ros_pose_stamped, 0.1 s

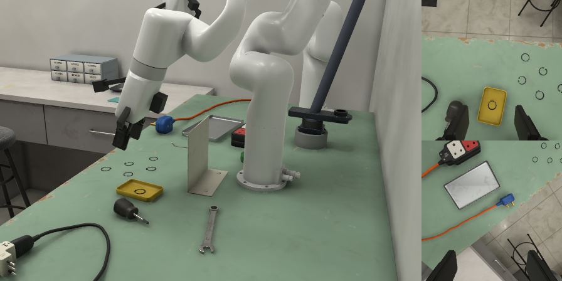R 467 -3 313, -3 11 -99, 54 84 7, 89. L 321 527 143, 32 5 -95, 15 -99 0, 63. Camera -200 1304 468, 36 -87 -34, -92 -39 3
right_pose: {position: {x: 0.4670, y: -0.0027, z: 0.3132}, orientation: {x: -0.280, y: -0.958, z: -0.046, w: 0.030}}
right_gripper: {position: 0.0890}
left_pose: {position: {x: 0.3209, y: 0.5267, z: 0.1431}, orientation: {x: -0.984, y: -0.075, z: -0.161, w: 0.014}}
left_gripper: {position: 0.0630}

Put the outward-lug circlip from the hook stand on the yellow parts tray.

right_pose: {position: {x: 0.4670, y: -0.0028, z: 0.3132}, orientation: {x: -0.281, y: -0.958, z: -0.046, w: 0.030}}
left_pose: {position: {x: 0.3234, y: 0.5267, z: 0.1481}, orientation: {x: -0.984, y: -0.075, z: -0.163, w: 0.014}}
left_gripper: {position: 0.0887}
